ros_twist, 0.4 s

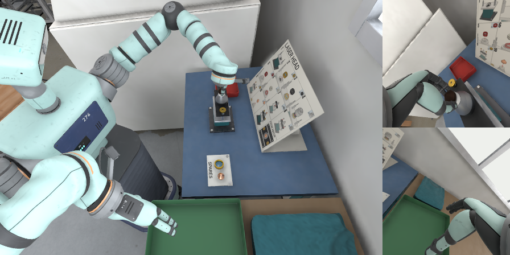R 481 -139 351, 0 0 -100, 100 0 0, 81, tips 13 -10 103, 18 89 104, 3 90 105. L 448 412 202, 0 -1 -100, 49 -87 1, 21, tips 12 -22 104, 18 -56 106, 3 -55 105. Base. Camera 636 -160 801, -32 48 -82, 91 41 -11

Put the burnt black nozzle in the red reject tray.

right_twist: {linear: {x: 0.000, y: 0.000, z: 0.000}, angular: {x: 0.00, y: 0.00, z: 0.00}}
right_gripper: {position: 0.081}
right_thumb: {thumb_x: 0.000, thumb_y: 0.000, thumb_z: 0.000}
right_index: {index_x: 0.000, index_y: 0.000, index_z: 0.000}
right_middle: {middle_x: 0.000, middle_y: 0.000, middle_z: 0.000}
left_twist: {linear: {x: -0.002, y: 0.000, z: 0.000}, angular: {x: 0.01, y: 0.01, z: 2.09}}
left_gripper: {position: 0.006}
left_thumb: {thumb_x: 0.000, thumb_y: 0.000, thumb_z: 0.000}
left_index: {index_x: 0.000, index_y: 0.000, index_z: 0.000}
left_middle: {middle_x: 0.000, middle_y: 0.000, middle_z: 0.000}
cmd_vel: {linear: {x: 0.000, y: 0.000}, angular: {z: 0.000}}
